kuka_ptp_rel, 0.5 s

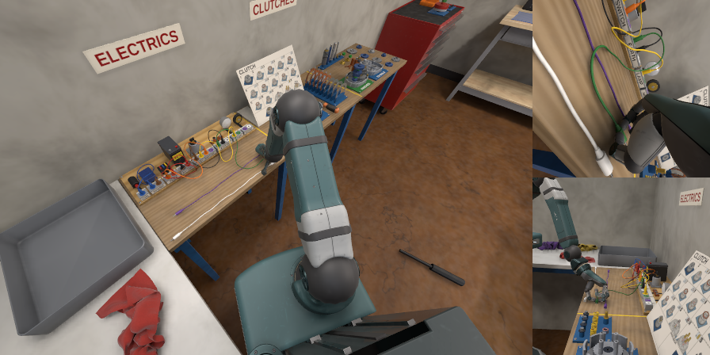R joints 5 53 104 -24 -41, 671 -66 850, 25 -42 -87, 89 45 4, 0, tips 18 35 106, 18 58 108, 7 43 67. Torso joints 686. Base. Camera 9 151 1629, 56 -18 -81, -30 -95 0

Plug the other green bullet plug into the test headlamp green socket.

PTP_REL {A1 1.04, A2 -10.76, A3 6.22, A4 -0.47, A5 23.50}
GRIP(0.0)
SET_thumb({thumb_x -1.5, thumb_y -9.6, thumb_z 7.5})
SET_index({index_x -2.3, index_y 9.1, index_z 7.9})
SET_middle({middle_x 0.1, middle_y 0.6, middle_z -3.9})
